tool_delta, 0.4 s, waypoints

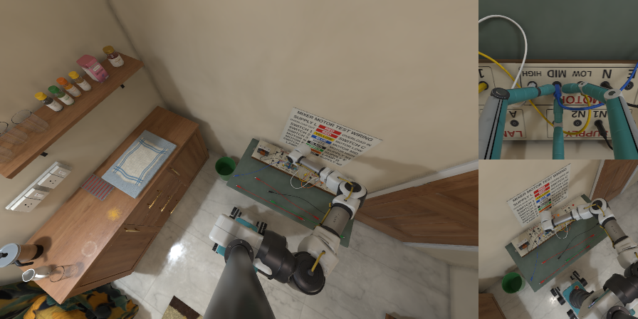R 389 1156 474, 2 100 6, -54 -4 84, 14, tips 0 -13 199, 12 7 199, -12 7 199. Base. Camera 1991, 0 91 42, 100 0 0

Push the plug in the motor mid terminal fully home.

R500498504502500500486t500503500i495497500m503498500 B500500500
